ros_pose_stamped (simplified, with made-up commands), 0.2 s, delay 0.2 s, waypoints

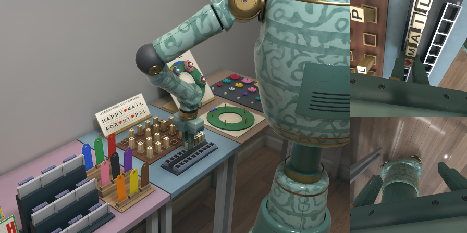R 378 -161 86, 0 0 -100, 0 -100 0, 110. L 164 398 37, 0 0 -100, -58 -81 0, 15. Base. Camera -1210 314 924, 87 8 -49, 10 -99 1
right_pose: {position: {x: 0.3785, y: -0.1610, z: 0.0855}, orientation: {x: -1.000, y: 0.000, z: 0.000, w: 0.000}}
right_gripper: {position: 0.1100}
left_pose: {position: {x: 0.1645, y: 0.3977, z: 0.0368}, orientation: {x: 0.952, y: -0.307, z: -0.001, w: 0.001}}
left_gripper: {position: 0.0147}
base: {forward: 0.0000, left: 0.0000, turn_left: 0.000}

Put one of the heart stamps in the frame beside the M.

right_pose: {position: {x: 0.3786, y: -0.1611, z: 0.0862}, orientation: {x: -1.000, y: 0.000, z: 0.000, w: 0.000}}
left_pose: {position: {x: 0.1643, y: 0.3976, z: 0.0374}, orientation: {x: 0.954, y: -0.299, z: 0.001, w: -0.001}}
left_gripper: {position: 0.0317}
base: {forward: 0.0002, left: 0.0002, turn_left: 0.000}
